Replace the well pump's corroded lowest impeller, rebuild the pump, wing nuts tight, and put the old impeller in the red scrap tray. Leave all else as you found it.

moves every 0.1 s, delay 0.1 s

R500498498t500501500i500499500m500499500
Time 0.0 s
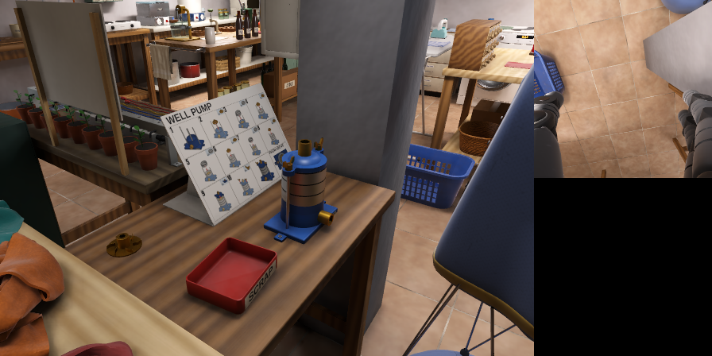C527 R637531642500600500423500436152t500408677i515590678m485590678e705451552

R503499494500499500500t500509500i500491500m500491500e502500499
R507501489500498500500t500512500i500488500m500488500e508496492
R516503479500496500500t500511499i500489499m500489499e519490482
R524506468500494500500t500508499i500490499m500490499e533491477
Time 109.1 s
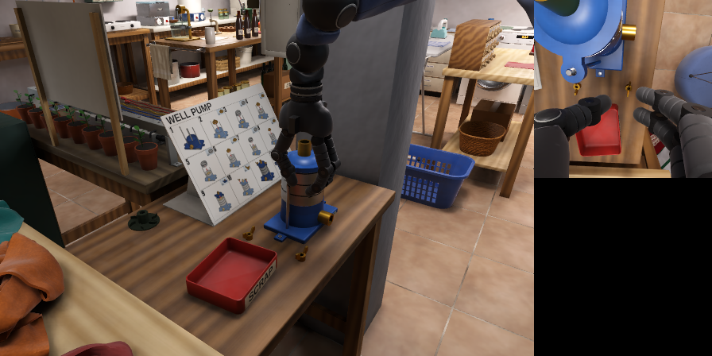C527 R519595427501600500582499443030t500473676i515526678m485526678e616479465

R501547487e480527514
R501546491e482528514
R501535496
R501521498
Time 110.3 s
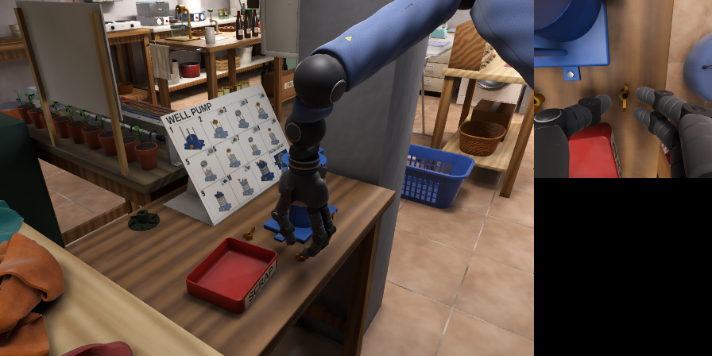C527 R518624423500600500576500435030t500473676i515526678m485526678e605494472

R501508499
R501503499
R501500499
hold
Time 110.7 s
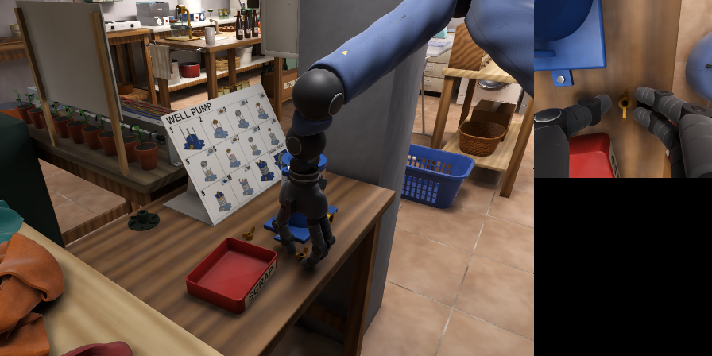C527 R518630422500600500575500434030t500473676i515526678m485525678e604498474

Rt500503500i500497500m500496500
Rt500504500i500496500
Rm500495500
Rt500504500i500496500m500496500
Ri500496500m500496500
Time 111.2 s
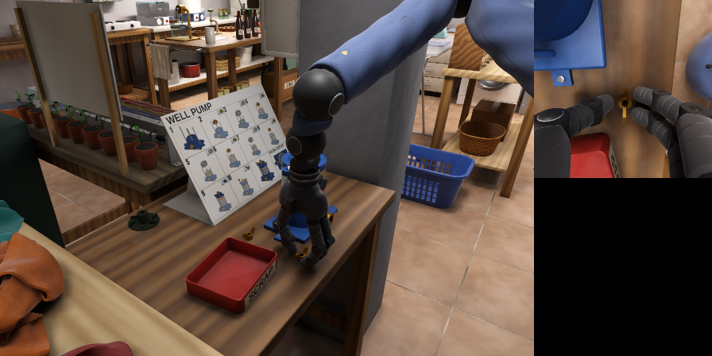C527 R518630422500600500575500434023t500476676i515522678m485522678e604498474

Rt500504500m500496500
Rt500504500i500496500m500496500
Ri500496500m500496500
Rt500504500m500496500
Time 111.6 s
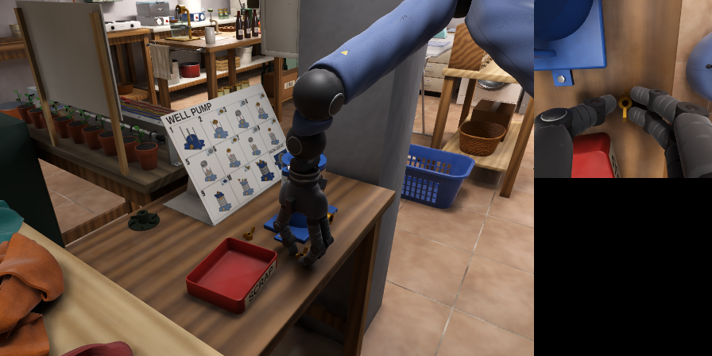C527 R518630422500600500575500434016t500480676i515519678m485518678e604498474

Rt500504500i500496500m500496500
Rt500504500i500496500m500496500
Rt500501500i500496500m500496500
Ri500499500m500499500
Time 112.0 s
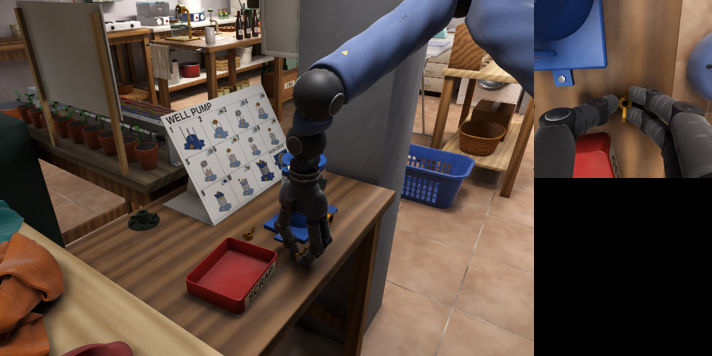C527 R518630422499600500575501434009t500483677i515515678m485514678e604498473

Rt500505498i500498499m500498499
Rt500508497i500496498m500496498
Rt500509497i500495498m500495498
Ri500494498m500494498
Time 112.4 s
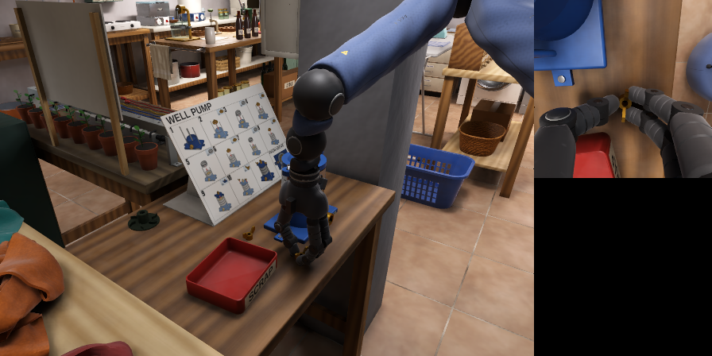C527 R518630422500600500575500434007t500484676i515514678m485513678e604498473

hold
hold
R501492499
R501481500
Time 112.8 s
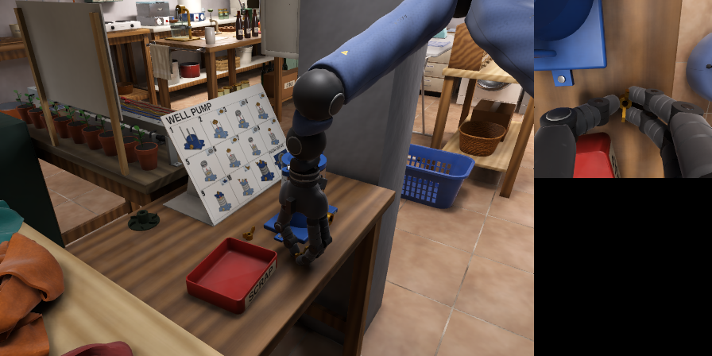C527 R518629422500600500575500434007t500484676i515514678m485512678e604497473

R501465501500498500500
R501453502500496500500
R500447506500493500500
R499447510500490499500
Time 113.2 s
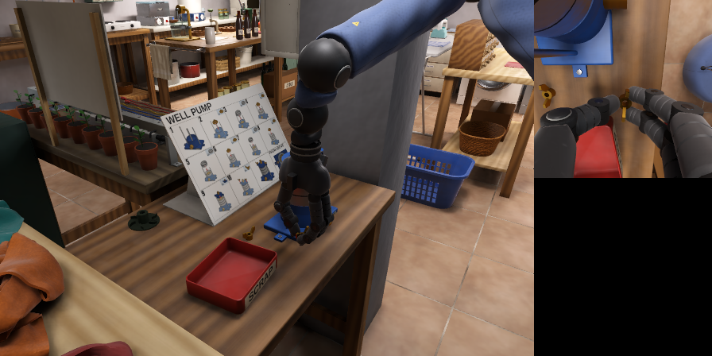C527 R518611424499600500579501439007t500484676i515515678m485512678e612487469

R498450513500486499500
R498455515500483499500e515473485
R498461516500482500500e513476485
R498466517500482500500
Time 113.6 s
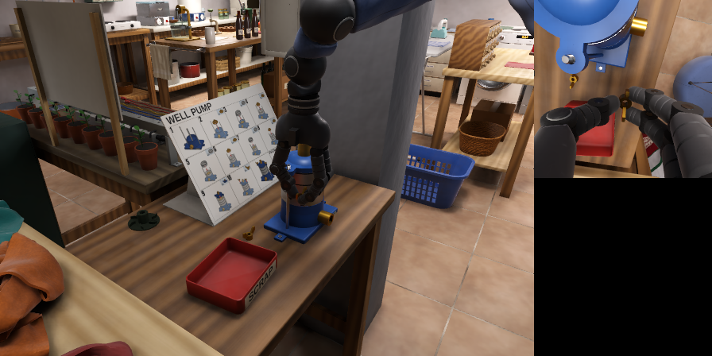C527 R517593430500600500590500457007t500484676i515515678m485512678e617477464

R498472517500481500500
R498476517500481500500
R498480517501482500500
R498483517501482500500
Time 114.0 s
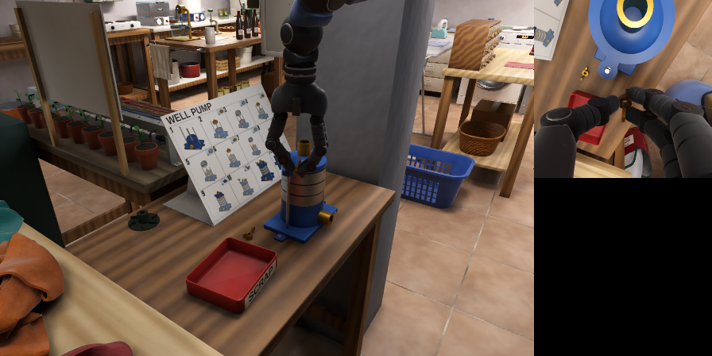C527 R516581439500600500599500487007t500484676i515515678m485512678e622468457

R499487517500481500500
R499491517500482500500
R499497514501485500500
R499499511501488501500
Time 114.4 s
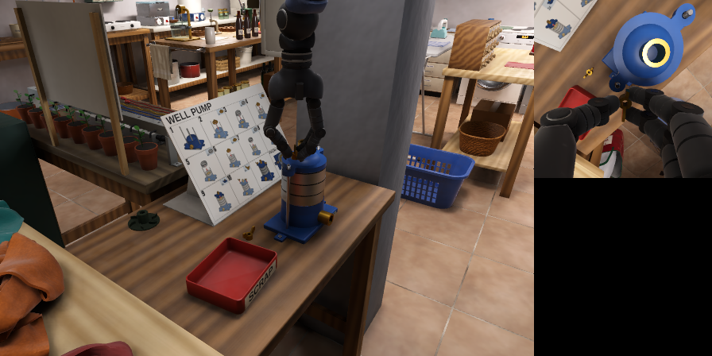C527 R514578446500600500599500514007t500484676i515515678m485512678e623464454

R500499506501493501500
hold
hold
R501499499500500500500
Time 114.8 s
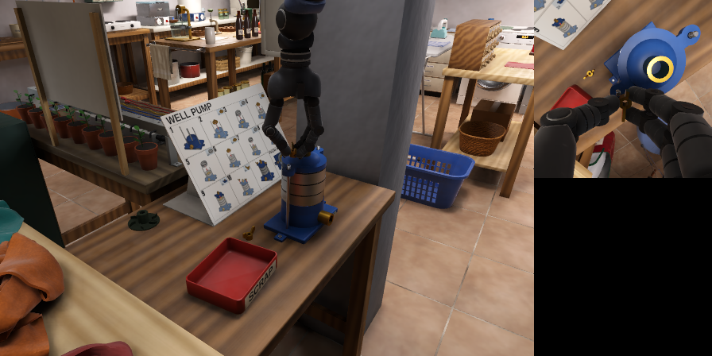C527 R514578448500600500598500520007t500484676i515515678m485512678e623464454

hold
hold
R500500499
R499502498
